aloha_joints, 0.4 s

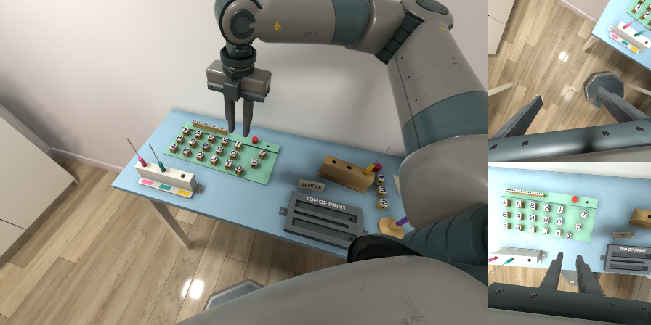R joints 95 39 -83 121 -82 96 -56, 505 -151 252, 1 1 -100, -66 -75 -1, 30. L joints 118 76 -85 116 -68 115 -135, 424 457 390, 0 0 -100, 0 -100 0, 128. Torso joints 825. Base. Camera 125 -24 634, 56 -21 -80, -35 -94 0
[2.051, 1.332, -1.478, 2.032, -1.195, 2.008, -2.351, 1.00, 1.660, 0.673, -1.448, 2.104, -1.432, 1.679, -0.974, 0.24, 0.825, 0.000, 0.000, 0.000]

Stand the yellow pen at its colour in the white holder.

[2.056, 1.328, -1.476, 2.026, -1.191, 2.016, -2.350, 1.00, 1.676, 1.050, -1.434, 2.282, -1.380, 1.709, -1.129, 0.24, 0.821, 0.000, 0.000, 0.000]
